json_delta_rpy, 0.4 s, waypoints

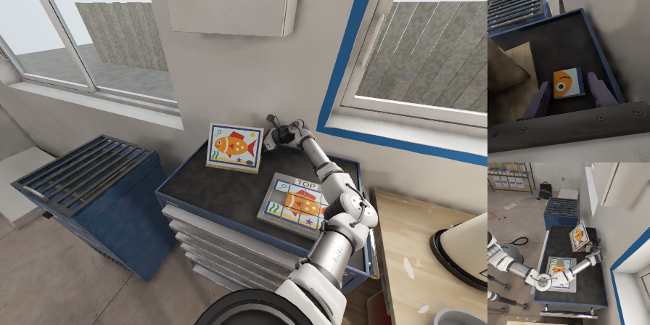R 929 55 981, 24 80 -55, 96 -29 0, 61. Base. Camera 253 11 1468, 74 9 -66, 13 -99 0

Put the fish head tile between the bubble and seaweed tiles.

{"arm": {"position": {"x": 0.0, "y": 0.0, "z": -2.0}, "grip": 0.21}, "base": {"forward": -0.5, "left": -0.1, "turn_left": 0.0}}
